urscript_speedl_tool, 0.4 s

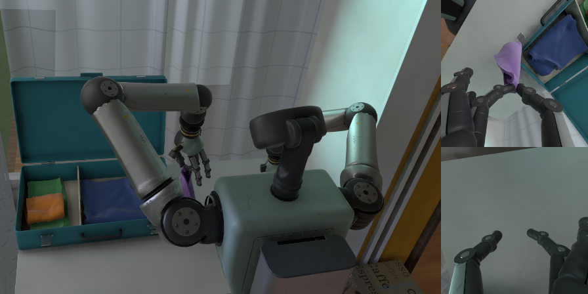R 361 1176 1375, 15 98 13, 27 8 -96, 43, tips 0 -31 145, 23 102 129, 0 30 147, -23 103 129. L 8 955 1174, -3 99 13, -82 -9 57, 0, tips 0 11 143, 23 -77 145, 0 -7 144, -23 -78 145. Base. Camera 1320, 8 59 80, 99 -13 0

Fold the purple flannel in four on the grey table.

speedl(in_tool([0.000, 0.000, 0.000, 0.00, 0.00, 0.00]), a=5) # right
rq_move(167) # right
set_thumb([0.000, 0.000, 0.000]) # right
set_index([0.000, 0.000, 0.000]) # right
set_middle([0.000, 0.000, 0.000]) # right
set_ring([0.000, 0.000, 0.000]) # right
speedl(in_tool([-0.083, 0.015, -0.045, -0.01, -0.02, -0.33]), a=5) # left
rq_move(255) # left
set_thumb([0.000, 0.000, 0.000]) # left
set_index([0.000, 0.000, 0.000]) # left
set_middle([0.000, 0.000, 0.000]) # left
set_ring([0.000, 0.000, 0.000]) # left
set_base([0.000, 0.000, 0.000])
